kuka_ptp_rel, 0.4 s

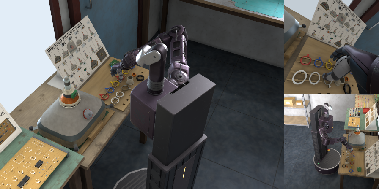R joints 107 52 -125 125 46 -58 94, 479 -153 839, 0 9 -100, 100 -4 0, 52, tips 13 7 105, 18 72 105, 4 71 105, -10 73 103, -23 70 93. Torso joints 562. Base. Camera -601 732 2067, 50 -51 -70, -69 -73 3

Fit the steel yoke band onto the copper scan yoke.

PTP_REL {A1 -11.27, A2 5.50, A3 1.38, A4 -6.64, A5 -8.97, A6 7.71, A7 -10.59}
